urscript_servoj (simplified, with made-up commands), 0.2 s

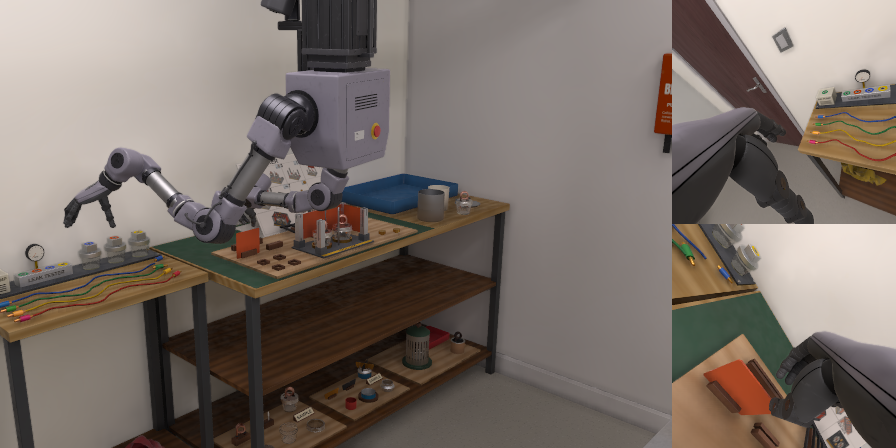R joints 19 -5 69 -36 -50 13, 602 -305 146, 4 -39 -92, 99 -10 9, 27, tips 15 26 124, 22 68 125, 5 68 125, -11 40 66, -27 38 60. L joints 22 19 100 0 -84 34, 578 428 327, 12 -3 -99, -83 -55 -9, 96, tips 15 12 123, 26 -105 124, 5 -106 125, -16 -106 122, -40 -102 103. Torso joints 769. Base. Camera -1090 1722 897, 52 -81 -28, -84 -54 0
right: servoj([0.3249, -0.0931, 1.2071, -0.6301, -0.8713, 0.2332])
right: rq_move(183)
right: set_thumb([0.015, 0.026, 0.124])
right: set_index([0.022, 0.068, 0.125])
right: set_middle([0.005, 0.068, 0.125])
right: set_ring([-0.011, 0.040, 0.066])
right: set_little([-0.027, 0.038, 0.060])
left: servoj([0.3797, 0.3369, 1.7477, 0.0071, -1.4655, 0.5958])
left: rq_move(0)
left: set_thumb([0.015, 0.012, 0.123])
left: set_index([0.026, -0.105, 0.124])
left: set_middle([0.005, -0.106, 0.125])
left: set_ring([-0.016, -0.106, 0.122])
left: set_little([-0.040, -0.102, 0.103])
set_torso([0.769])
set_base([0.000, 0.000, 0.0000])

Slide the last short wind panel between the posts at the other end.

right: servoj([0.3275, -0.0885, 1.1531, -0.6508, -0.8303, 0.2730])
right: rq_move(184)
right: set_ring([-0.012, 0.040, 0.066])
right: set_little([-0.027, 0.038, 0.059])
set_base([0.000, 0.000, -0.0003])
